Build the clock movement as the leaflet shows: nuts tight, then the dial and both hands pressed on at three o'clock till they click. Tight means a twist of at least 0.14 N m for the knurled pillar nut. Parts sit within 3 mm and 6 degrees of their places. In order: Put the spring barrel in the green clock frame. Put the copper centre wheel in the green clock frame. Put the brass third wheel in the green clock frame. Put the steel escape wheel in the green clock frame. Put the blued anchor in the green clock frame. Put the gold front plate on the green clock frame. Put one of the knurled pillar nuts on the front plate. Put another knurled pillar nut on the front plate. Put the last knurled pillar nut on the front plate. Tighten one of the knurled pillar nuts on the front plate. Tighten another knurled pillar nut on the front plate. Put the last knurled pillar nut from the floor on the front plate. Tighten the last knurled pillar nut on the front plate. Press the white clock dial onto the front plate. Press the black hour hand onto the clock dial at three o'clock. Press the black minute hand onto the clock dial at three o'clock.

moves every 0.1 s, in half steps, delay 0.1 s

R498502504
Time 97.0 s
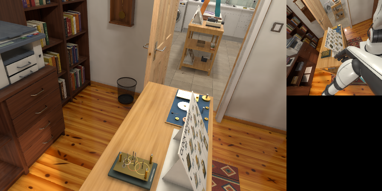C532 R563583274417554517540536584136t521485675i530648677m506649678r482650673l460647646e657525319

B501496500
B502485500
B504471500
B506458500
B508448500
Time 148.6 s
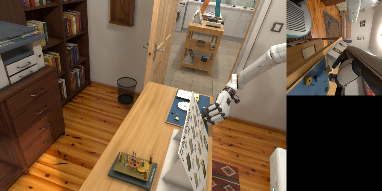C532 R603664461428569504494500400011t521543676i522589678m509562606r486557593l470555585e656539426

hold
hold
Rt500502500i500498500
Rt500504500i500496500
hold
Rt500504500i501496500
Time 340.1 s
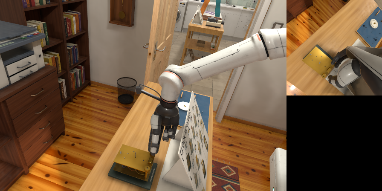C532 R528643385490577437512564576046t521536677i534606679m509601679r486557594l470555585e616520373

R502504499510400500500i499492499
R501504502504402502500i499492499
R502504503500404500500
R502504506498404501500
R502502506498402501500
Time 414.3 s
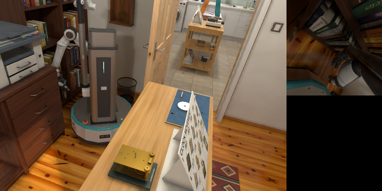C532 R328786700561578514433542561040t521536677i534598678m509597678r486557594l470555585e360629677

hold
hold
Rt513506500i501512501m500504501r500500501
Rt551529491i503539499m500525505r500497514l500500503
Rt571557471i504574483m500570500r496526562l497506535
Rt559578449i503586464m498593483r490596573l485546562
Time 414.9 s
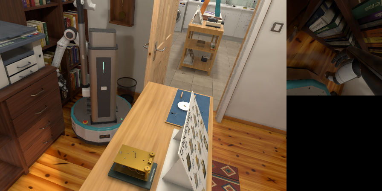C532 R328786700561578514433542561045t554551675i536623679m509612682r486555602l469555587e361628677

Rt510584437i501563464m497583470r490643531l479601544
Rt486559455i500531476l477612500
Rt487527478m499517487l484563484
Rt493507495i500498502m500502497r500514488
Rt494493510i502486513m500447525r501480513l500495504
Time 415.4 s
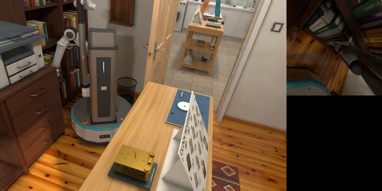C532 R328786700561578514433542561039t584645607i538701641m506709654r476697647l446667629e361628677

Rt487482520i503468525m501373506r505405522l504457519
Rt476472524i503463526m501356446r510358475l517401498
Rt470474517m501406418r509384427l522395453
Ri500485508r505451417l512433432
Rt487494502i500494502l507485449
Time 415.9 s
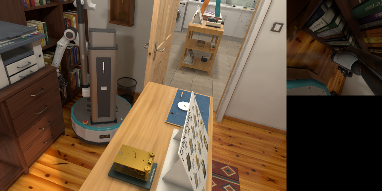C532 R328786699562578514433542561000t553616634i541661671m507556606r486552610l462554612e361629677

Rt498497500i500497501m500500491r500502486l505501485
R501498502t500498500m500501493l502502494
R507490515497506502500l501501497
R516478533494514505500l500501498
R536476558491528507500t500499500l500501499
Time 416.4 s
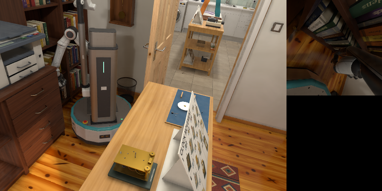C532 R329784702561579511435542563000t547611634i541656672m508557591r486553584l469553578e361628678

R552478581489540512500
R563482588487548516500
R566484586490552516500
R563484583493554513500
R558482576496556514500
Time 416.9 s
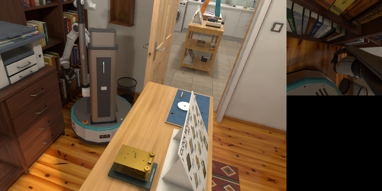C532 R344780721548585478460543581000t547611634i541656672m508557591r486553584l469554577e374619695

R555480572499556511500
R554480567501556507500
R550478563502556506500
R547478559502556503500
R543476558501556502500
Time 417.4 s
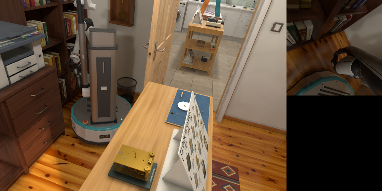C532 R357775738520588457504543590000t547611634i541656672m508557591r486553584l469554577e387614706

R541476554501556502500
R541474549502556499500
R541474544500556497500
R538472541499558498500
R536474535496556498500
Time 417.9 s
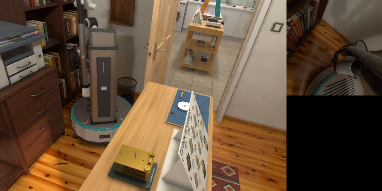C532 R367768752492588453550544574000t547611634i541656672m508557591r486553584l469554577e397611711

R532472528493556498500
R530470525492556499500
R526470520487554500500
R521470517486554501500
R514470512484554502500
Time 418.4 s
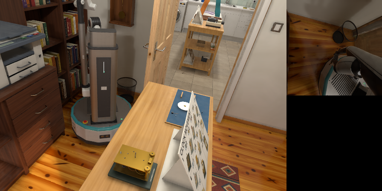C532 R374760759466584457581549533000t547611634i541656672m508557591r486553584l469554577e404610714

R509468508483554504500
R505468503479552506500
R500466503479552509500
R494466502478552510500
R490466503477550513500
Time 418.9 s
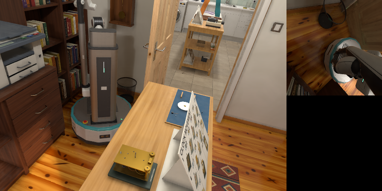C532 R374751762442575468581555480000t547611634i541656672m508557591r486553584l469554577e410610716

R487468503477548516500
R483468504477550519500
R478472507477550519500
R478476510478548520500
R478480517478548520500
